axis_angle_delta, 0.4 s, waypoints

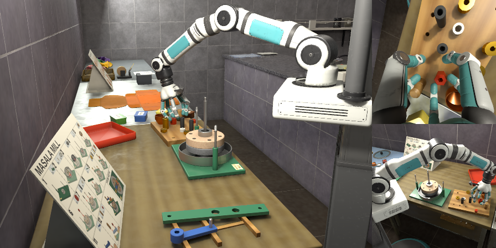R 656 -167 920, -31 -3 -95, 95 9 -31, 66, tips 0 -42 147, 39 -13 147, 24 33 147, -24 33 147, -39 -13 147. Base. Camera 12 1288 1375, 37 -88 -30, -93 -38 -1

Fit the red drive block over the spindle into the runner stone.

position: 0.0 0.0 -0.7; rotation: -0.02 0.06 1.00 0.2; gripper: 6.4; thumb: 0.0 0.2 0.0; index: -0.1 0.1 0.0; middle: -0.1 -0.2 0.0; ring: 0.1 -0.2 0.0; little: 0.2 0.1 0.0
